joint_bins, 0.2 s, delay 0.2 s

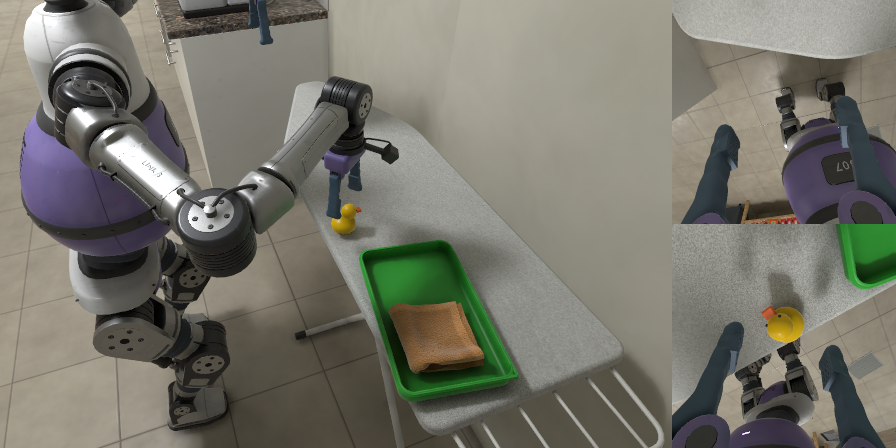R joints 68 66 -61 107 -96 101 -93, 453 -371 967, 0 0 -100, -74 -67 0, 80. L joints 111 29 -85 102 -68 100 -104, 421 100 1132, 0 0 -100, 0 -100 0, 100. Torso joints 230. Camera 176 -1045 1563, 26 69 -68, 93 -36 0

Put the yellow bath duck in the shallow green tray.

125 128 120 127 124 118 117 204 128 128 128 128 128 128 128 255 128
